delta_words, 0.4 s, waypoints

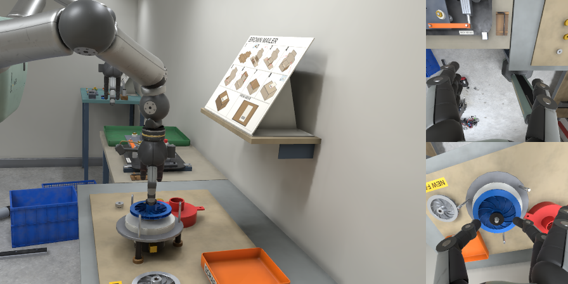R -133 403 1043, 1 100 -1, -14 1 99, 58, tips 0 -39 145, 23 103 129, 0 37 147, -23 99 132. L -376 249 1628, 0 100 0, 24 0 -97, 126, tips 0 76 145, 23 -74 147, 0 -74 147, -23 -74 147. Base. Camera 572, 2 23 97, 100 -8 0

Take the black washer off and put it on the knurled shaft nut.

R down 14 close 35t500518500i500500500m500482500r500503497 L right 0 B500500500
